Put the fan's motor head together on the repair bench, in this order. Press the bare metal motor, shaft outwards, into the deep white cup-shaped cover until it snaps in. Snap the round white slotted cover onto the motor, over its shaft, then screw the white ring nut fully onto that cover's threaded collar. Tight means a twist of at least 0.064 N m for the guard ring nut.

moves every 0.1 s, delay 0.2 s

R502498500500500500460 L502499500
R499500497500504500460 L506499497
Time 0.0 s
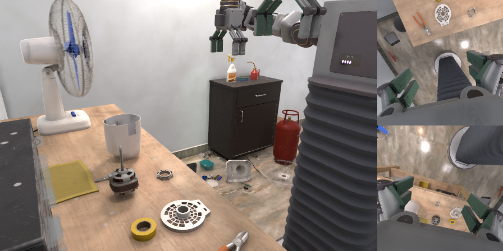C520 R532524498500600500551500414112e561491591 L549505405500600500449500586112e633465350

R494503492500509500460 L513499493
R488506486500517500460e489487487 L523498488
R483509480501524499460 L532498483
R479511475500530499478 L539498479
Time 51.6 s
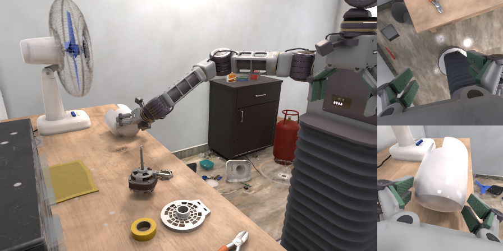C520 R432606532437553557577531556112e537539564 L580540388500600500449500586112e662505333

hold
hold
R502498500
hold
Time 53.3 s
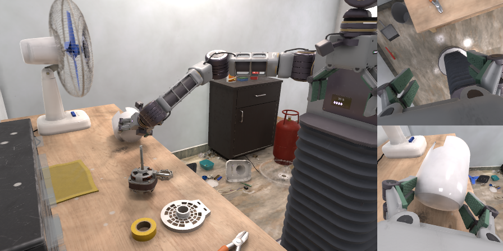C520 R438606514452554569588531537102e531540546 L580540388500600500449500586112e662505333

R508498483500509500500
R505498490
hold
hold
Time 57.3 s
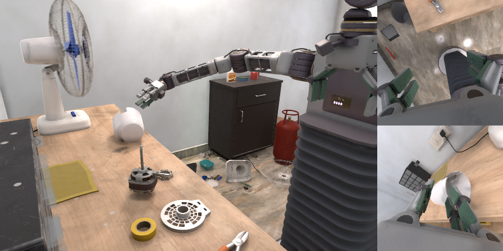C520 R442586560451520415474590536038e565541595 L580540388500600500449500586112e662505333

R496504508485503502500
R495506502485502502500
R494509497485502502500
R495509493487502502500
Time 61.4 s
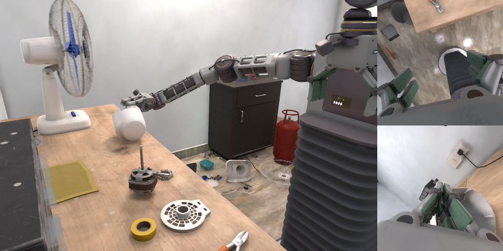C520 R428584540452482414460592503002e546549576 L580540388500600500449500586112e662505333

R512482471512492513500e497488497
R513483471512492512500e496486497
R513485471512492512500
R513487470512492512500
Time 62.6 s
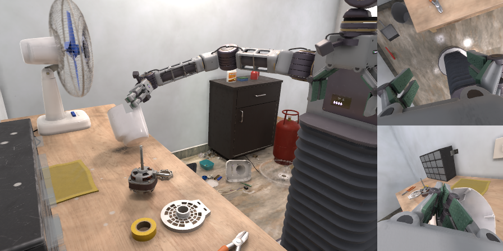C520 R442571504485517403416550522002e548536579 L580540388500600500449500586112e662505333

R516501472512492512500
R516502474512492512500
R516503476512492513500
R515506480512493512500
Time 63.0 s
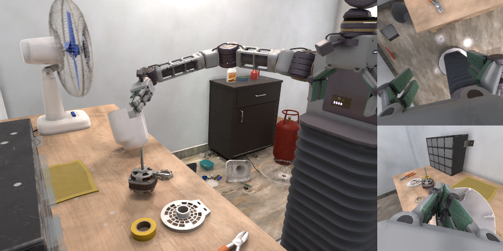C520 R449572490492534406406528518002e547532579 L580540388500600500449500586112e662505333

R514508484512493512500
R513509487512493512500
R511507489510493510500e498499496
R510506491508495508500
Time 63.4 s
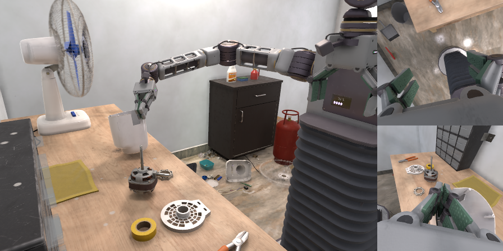C520 R454576484494548412401511512002e547531578 L580540388500600500449500586112e662505333

R507504495506497506500
R505501497504498504500
R504499498502498502500
R503498498501499501500
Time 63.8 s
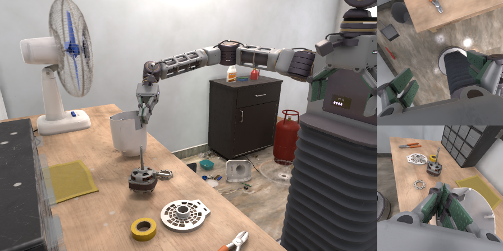C520 R457579481495557418400499506002e547530578 L580540388500600500449500586112e662505334

hold
hold
R502498500
R502498500500500501500
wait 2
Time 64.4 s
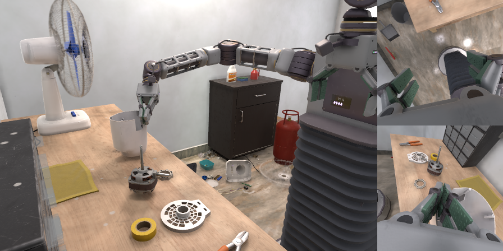C520 R457579480495558418400498505002e547530578 L580540388500600500449500586112e662505334

R502500499501499502500
R502503499501498503500
R502505499500498502500
R502505500500498502500
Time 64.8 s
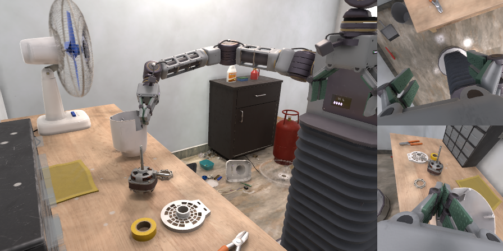C520 R457580480495558419400497504002e547530578 L580540388500600500449500586112e662505334

R502505500
R502504500
hold
R502501500
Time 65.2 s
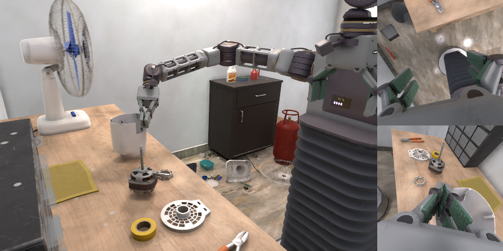C520 R457583480495558419400494501002e546531577 L580540388500600500449500586112e662505334

hold
hold
R501499500
R501498500500500499526
hold
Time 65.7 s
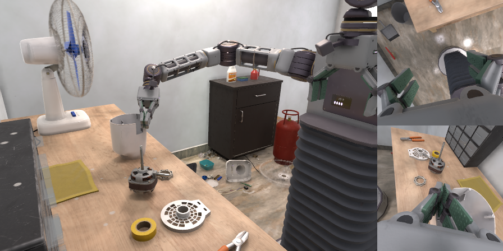C520 R458583480495558419400494501002e546531577 L580540388500600500449500586112e662505334

R502497500
hold
hold
hold
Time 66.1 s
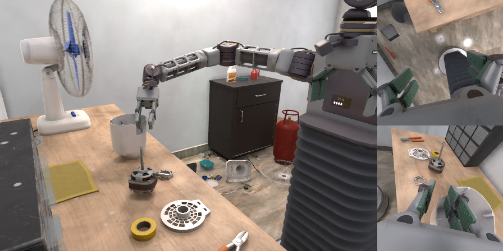C520 R457583480496558419400495501032e546531577 L580540388500600500449500586112e662505334

hold
R502490500
R502480499
R502467498500501500500
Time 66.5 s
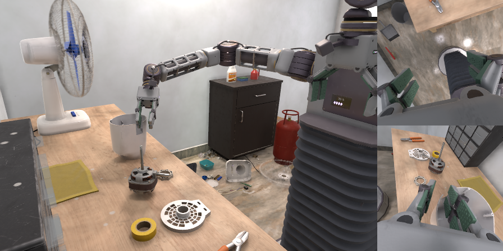C520 R457583480496558419400495501032e546531577 L580540388500600500449500586112e662505334

R503461496502504500508
R504469488506509499500
R504483481510514498500
R504491476511517498500e497477490
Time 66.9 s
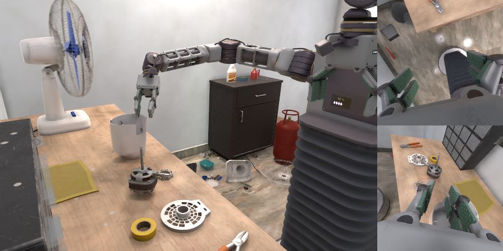C520 R458570479493560420400495505040e548528578 L580540388500600500449500586112e662505334

R504494476511518497500
R505496476511518496500
R505499476511519496500e492467474
R505499476511520495500e492462467
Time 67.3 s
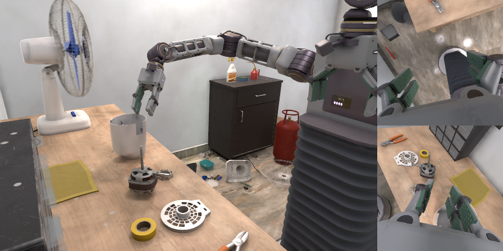C520 R459567469478572434404497528040e547520576 L580540388500600500449500586112e662505334

R506498475511521494500e491463459
R507498473512522492500e488473454
R507498470512524490500e484483447
R507499466512526488500e482492440
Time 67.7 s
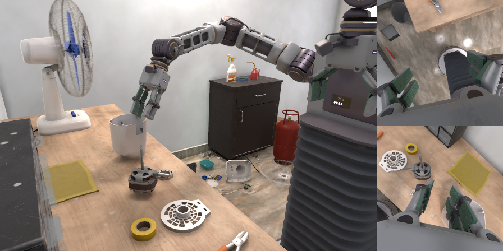C520 R460567459468583455416497554040e544506564 L580540388500600500449500586112e662505334

R507500464511527487500e481502435
R508500464510528485500e482512433
R509499466508527485500e485517435
R509500469506524486500e491516437
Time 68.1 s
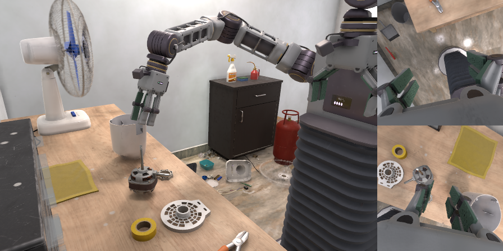C520 R462567444473594482442499581040e538501541 L580540388500600500449500586112e662505334

R507501473505521487500
R507505474504520487500
R507510476502518489500
R505513483501513492500
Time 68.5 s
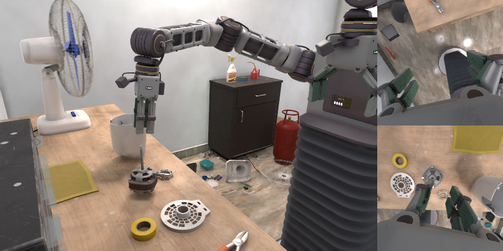C520 R465568431490599498473499596040e534507515 L580540388500600500449500586112e662505334

R503512493500506496500
R501508500
R501503502
R501500502500501501500
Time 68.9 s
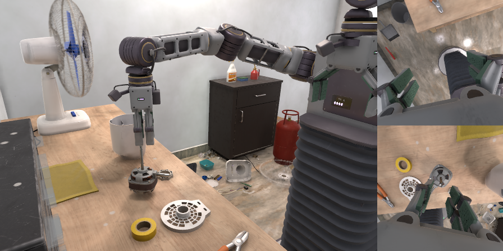C520 R466574424501600500489500599040e534513501 L580540388500600500449500586112e662505334

hold
hold
hold
hold
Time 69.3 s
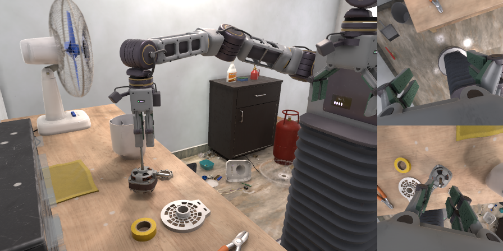C520 R466574425500600500490500599040e534514501 L580540388500600500449500586112e662505334

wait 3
R501498503
hold
hold
R502499501
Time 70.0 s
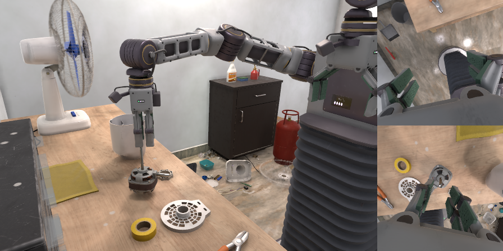C520 R466574425500600500489500599040e534514501 L580540388500600500449500586112e662505334

hold
R502500501500500500488
R502507501
R502517500
R503528500
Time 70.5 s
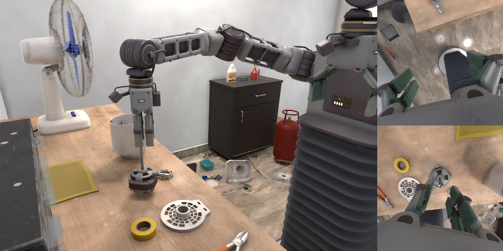C520 R466575425500600500489500599040e534514501 L580540388500600500449500586112e662505334

R503535499
R502531500
R502523500
R502515500
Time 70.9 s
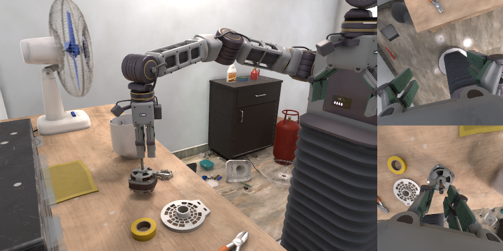C520 R467586425500600500489500599028e533518501 L580540388500600500449500586112e662505334

R502512501
R502507501
R501503501
hold
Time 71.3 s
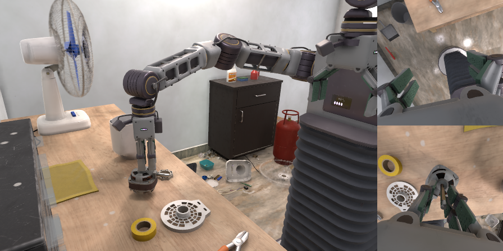C520 R467594424500600500489500599028e532522501 L580540388500600500449500586112e662505334

hold
R502498501500500500472
hold
hold
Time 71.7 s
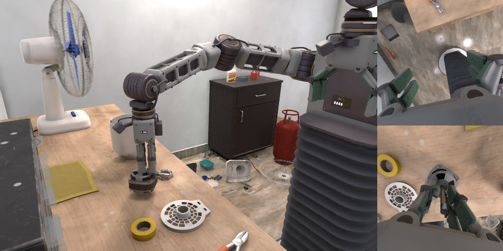C520 R467596424500600500489500599028e532522501 L580540388500600500449500586112e662505334

R501498501
hold
hold
hold
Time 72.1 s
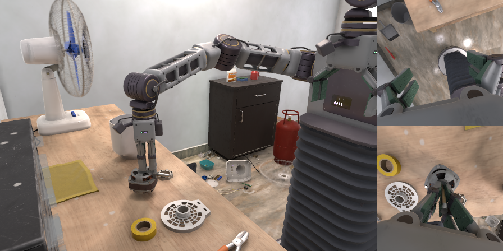C520 R467596424500600500489500599007e532522501 L580540388500600500449500586112e662505334

hold
R501490501
R501483501
R501477501
R502476501
R503479501
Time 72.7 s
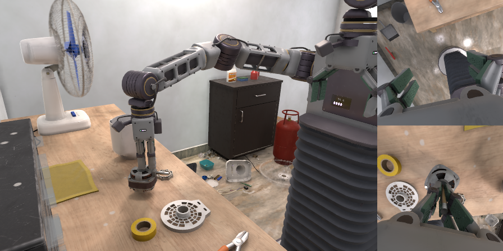C520 R467593424501600501489500599007e532522501 L580540388500600500449500586112e662505334

R502485501
hold
R501494501
hold
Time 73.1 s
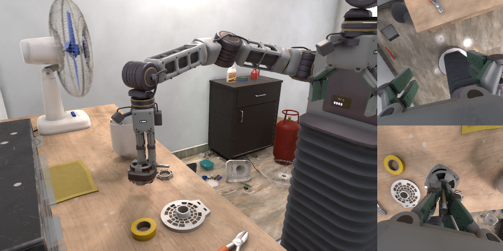C520 R467588424501600500489500599007e532519502 L580540388500600500449500586112e662505334

hold
hold
hold
hold
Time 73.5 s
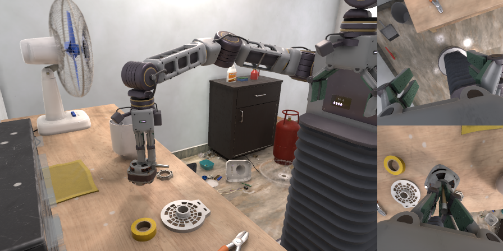C520 R467588424501600500489500599007e532519501 L580540388500600500449500586112e662505334

hold
R502494500
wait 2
R502494501499500502500
hold
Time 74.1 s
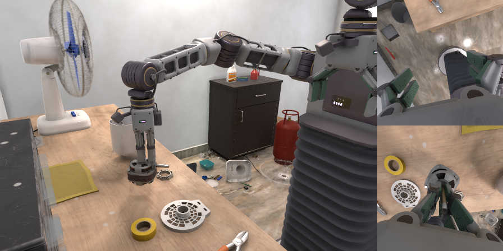C520 R467588424501600500489500599007e532519501 L580540388500600500449500586112e662505334

R502489502
R502481502
R501470504500501500500
R500460509500503500500
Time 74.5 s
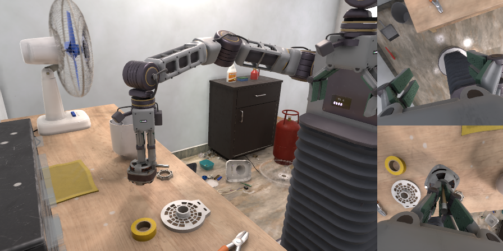C520 R467587424500600500489500599007e533518502 L580540388500600500449500586112e662505334

R497453517500506501500e504483503
R495452526500509502500e502482510
R493453533500511501500e502484514
R492455536499512501500e501485514
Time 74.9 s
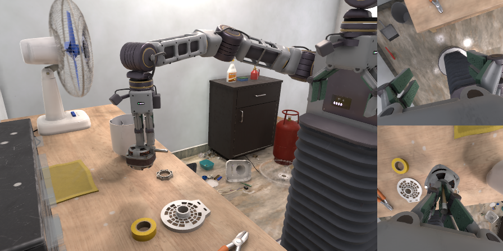C520 R466572429500600500496500600007e534511507 L580540388500600500449500586112e662505334

R490459538499513501500e501487514
R488465541500513501500e501491514
R485474544500513501500e499495515
R483485547500513501500e498500517
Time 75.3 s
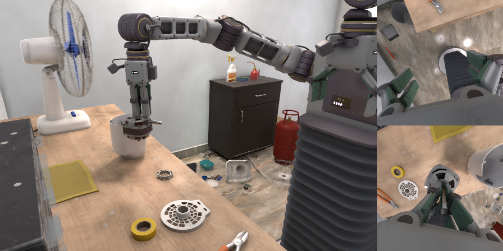C520 R462557442500600499512501599007e534505514 L580540388500600500449500586112e662505334

R483492549500512500500e498503517
R482495550500512500500e498504515
R483494547500511501500e498504512
R485494543501511501500e499505508
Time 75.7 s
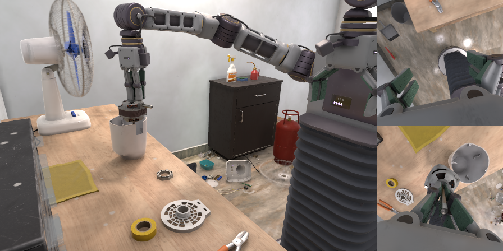C520 R454552462500600499530500595007e534504525 L580540388500600500449500586112e662505333

R489494533501509501500e498505502
R494494521500505501500e498503498
R498494511500503501500e498502495
R501493505e498502493
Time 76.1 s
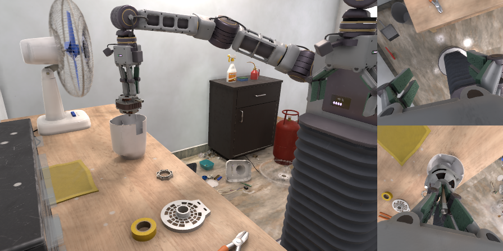C520 R447552480500600500545500589007e534506532 L580540389500600500449500586112e662505333

R502493502e498502492
Re498502492
hold
hold
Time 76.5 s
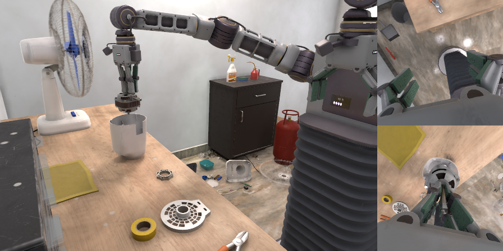C520 R445552483500600499547500588007e534506532 L580540388500600500449500586112e662505333

hold
R503494500501500501500
hold
R503498500
R503506502
R503516503
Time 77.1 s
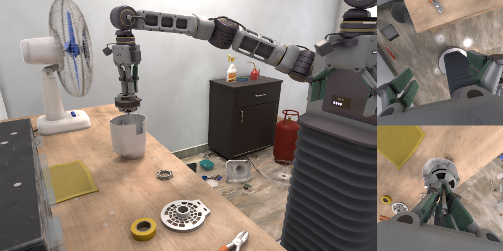C520 R445552484500600500547500588007e534506532 L580540388500600500449500586112e662505334

R503525502
R503528500
R502527500e494518501
R502520499e495516499
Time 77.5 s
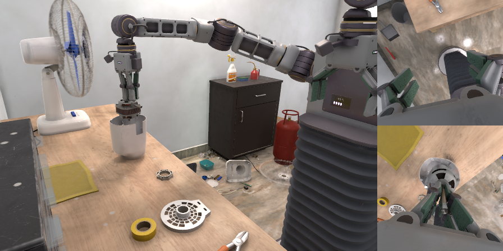C520 R445560484500600500547500588007e534508536 L580540388500600500449500586112e662505333

R503513499e497509496
R503505500e498505495
R503502500e498504494
R503504500e498505495
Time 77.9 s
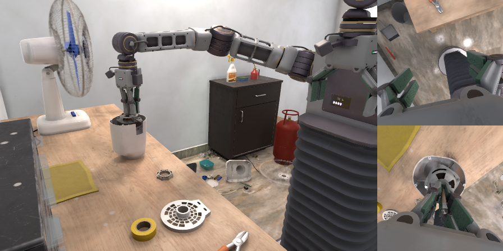C520 R445573484500600500547500588007e532514538 L580540388500600500449500586112e662505333

R503508500500500500500e497507494
R502510500500500499500e497508492
R502516500499500498500e496510491
R502519500e496510493
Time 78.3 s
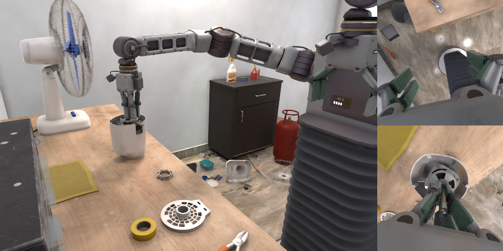C520 R445575484500600500547501588007e532515539 L580540388500600500449500586112e662505333

Re496510494
R502519501
hold
hold
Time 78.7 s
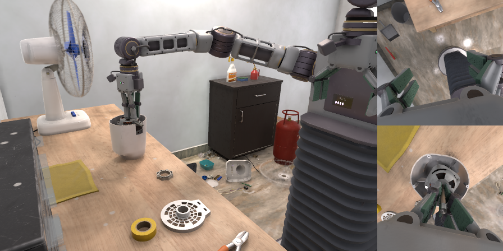C520 R445576484499600499547502588007e532516538 L581540388500600500449500586112e662505334

hold
R503511501
R502505501501500498500
R502500501
R503495501
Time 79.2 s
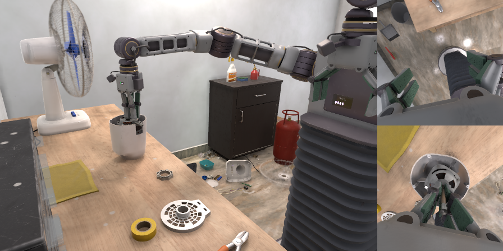C520 R445576484499600499547501588007e532516538 L581540388500600500449500586112e662505334

R503493501500499500500
R503492501
R503492501501500502500
hold
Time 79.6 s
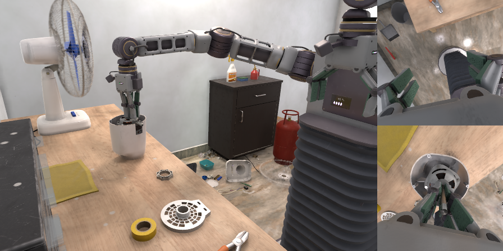C520 R445576484501600500547500588007e532516538 L579540388500600500449500586112e662505334

R503492499500500501500
hold
hold
hold
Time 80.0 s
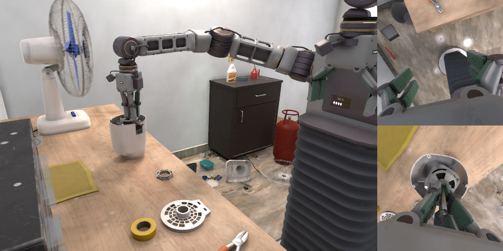C520 R445575484500600500547500588007e532515539 L580540388500600500449500586112e662505333

hold
R503493500
R503493499
R503493499
hold
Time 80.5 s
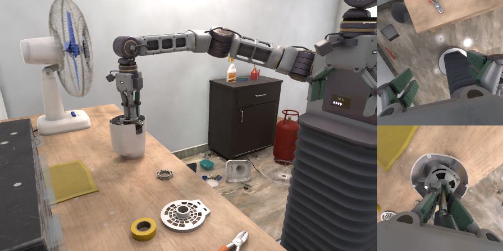C520 R445575484500600500547500588007e532515539 L580540388500600500449500586112e662505333

hold
R503490500
R503486500
R503484499
R503486499
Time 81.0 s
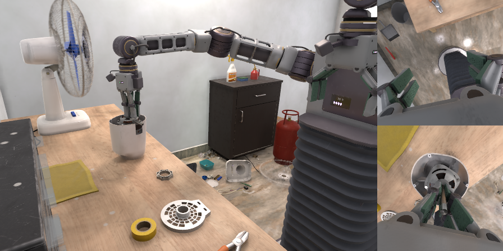C520 R445575484500600500547500588007e532515538 L580540388500600500449500586112e662505333

R502489500
R502492500
hold
hold
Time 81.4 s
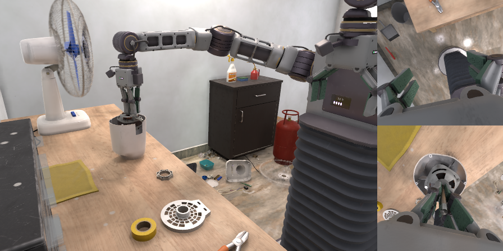C520 R446571484500600500547500588007e532514538 L580540388500600500449500586112e662505333

R503497500
R503501500
R502503500
R502503500
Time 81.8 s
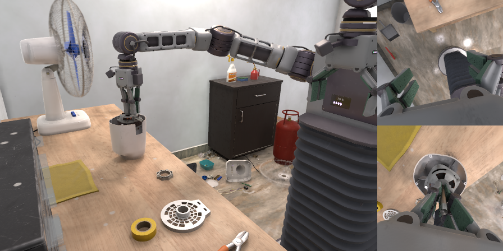C520 R446573484500600500547500588007e532514538 L580540388500600500449500586112e662505333

R502503500
R503504500
R503506500500500500500e497504492
R503513500500500499500e496507491
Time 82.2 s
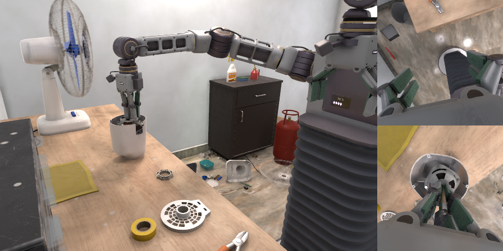C520 R445576484500600500547500588007e532515539 L580540388500600500449500586112e662505333

R503518500499500498500e495510492
R503522500499500497500e495512493
R502523501e495511492
Re496510493
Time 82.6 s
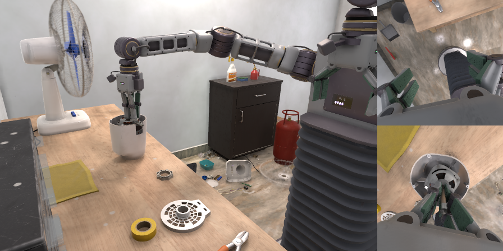C520 R446576484498600499547502588007e532516538 L581540388500600500449500586112e662505334

hold
R503523501
hold
hold
R503515501500500497500
